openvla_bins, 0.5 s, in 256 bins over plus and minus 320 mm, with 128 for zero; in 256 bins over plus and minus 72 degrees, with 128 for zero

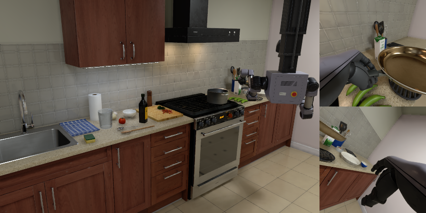R 1441 -180 2652, 7 67 74, 12 -75 66, 78, tips 15 0 125, 25 93 125, 5 93 125, -15 94 122, -38 93 108. L 976 -266 2874, 48 74 47, 34 34 -88, 0, tips 15 -38 123, 22 -61 126, 5 -46 122, -11 -51 122, -29 -52 110. Base. Camera 1660, 0 -96 -28

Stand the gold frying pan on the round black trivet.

128 128 128 128 128 128 207 128 128 128 128 128 128 128 128 128 128 128 128 128 128 128 139 167 150 130 129 131 0 128 128 129 128 129 128 128 128 128 128 128 128 128 128 128 128 128 128
